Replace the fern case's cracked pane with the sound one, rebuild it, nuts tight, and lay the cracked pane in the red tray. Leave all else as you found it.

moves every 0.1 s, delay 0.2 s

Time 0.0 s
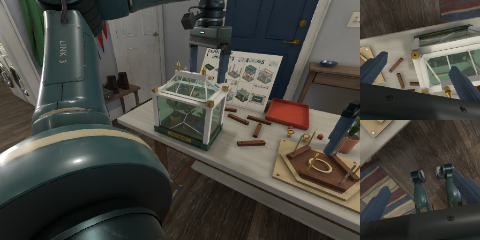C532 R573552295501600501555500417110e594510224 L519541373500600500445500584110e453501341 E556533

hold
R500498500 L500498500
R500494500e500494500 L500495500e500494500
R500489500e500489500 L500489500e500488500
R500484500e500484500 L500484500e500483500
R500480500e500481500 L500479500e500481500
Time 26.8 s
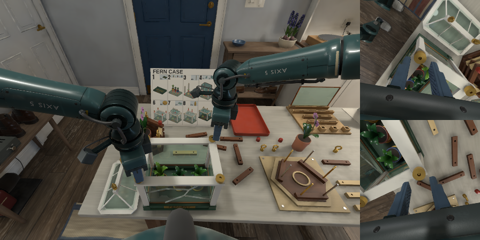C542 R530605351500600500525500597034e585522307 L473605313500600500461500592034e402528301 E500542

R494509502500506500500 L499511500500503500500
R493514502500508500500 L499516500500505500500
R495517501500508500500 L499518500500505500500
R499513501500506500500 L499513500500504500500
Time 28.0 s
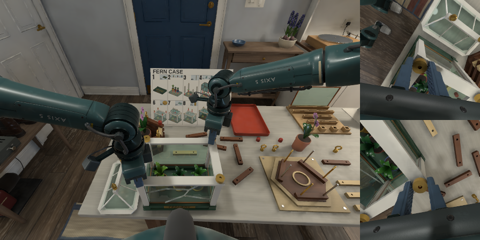C542 R528612351500600500537500593026e581526310 L472613312500600500468500595026e402532302 E500542

R500500500500500500492
R500500500500488500500e499499500 L500500501500488500500
R500500500500465501492 L500500501500466501492
R500500500500450501500 L500500501501450501500e500498500
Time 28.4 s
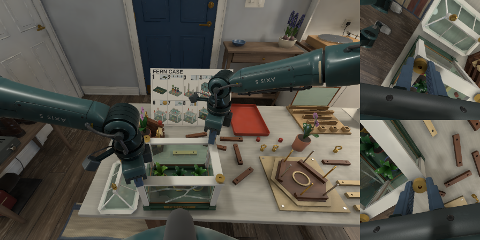C542 R528612351500600500530500595022e581526310 L472613312500600500461500592023e402532302 E500542

R500500500500446501500 L500500501501445501500
R500500500499445501500 L500500501502445501500
R500500500499445501500 L500500501502445501500
R500500500500445501500 L500500501502445501500e500498500
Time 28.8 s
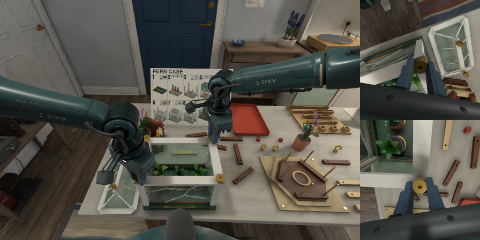C542 R528612351500600500463500593022e582528310 L472612312501600499412501547022e402532302 E500542

R500500500500445501500 L500500501501445502500
R500500500500445501500 L500500501501445502500
R500500500499445501500e501503500 L500500501502445502500
R500500500499445501500 L500500501502445502500
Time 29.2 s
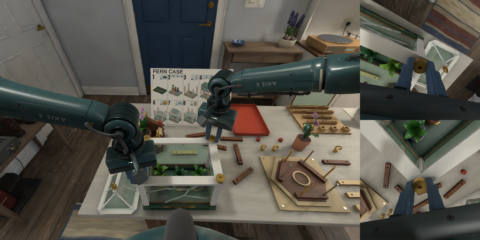C542 R528612351500600500406500535022e584531310 L472613313501600499406501467022e402532302 E500542

R500500500500445501500 L500500501501445501500e500498500
R500500499500445501500 L500500500501445501500
R500500500499445501500 L500500500501445502500
R500500500499445501500 L500500500501445502500
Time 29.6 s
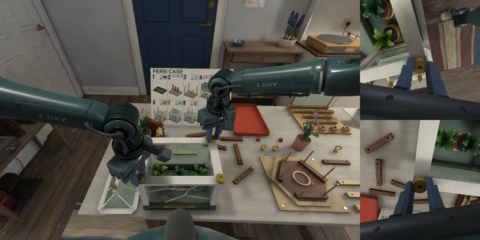C542 R528612351500600500411501454022e585533310 L472612313501600500461500408022e402532302 E500542

R500500500499445501500 L500500500501445501500e500499500
R500500500499445501500 L500500500501445501500
R500500500499445501500e500500500 L500500500501445501500
R500500500499445501500 L499500500502445502500
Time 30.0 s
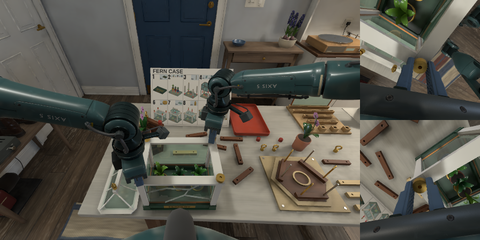C542 R528612351501600500474501403022e586535310 L472612313500600500542500409022e402533302 E500542

R500500500499445501500 L499500500502445502500
R500500500499445501500 L500500500501445502500e501499501
R500500500500445501500 L500500501501445502500
R500500500500445501500 L500500501501445502500
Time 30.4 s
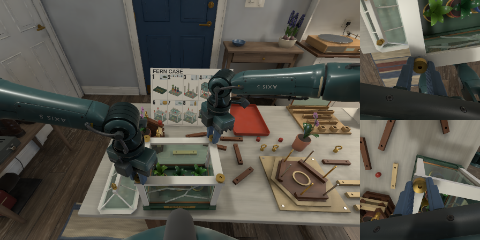C542 R528612351500600500554500416022e586536309 L472612312500600500595500470022e402534302 E500542

R500500500499445500500 L499500500501445502500
R500500500499445500500 L499500500501445502500e500498500
R500500500499445501500 L500500500501445502500
R500500500499445501500 L500500500501445502500
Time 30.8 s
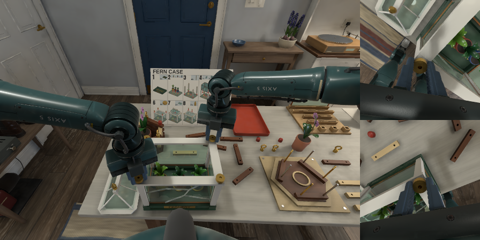C542 R528612351500600500600500494022e587538309 L472612313501600500580500559022e401534302 E500542

R500500500500445501500e500499500 L500500500501445502500
R500500500500458501500 L500500500500458502500
R499500500500480500500 L500500500500480501500
hold
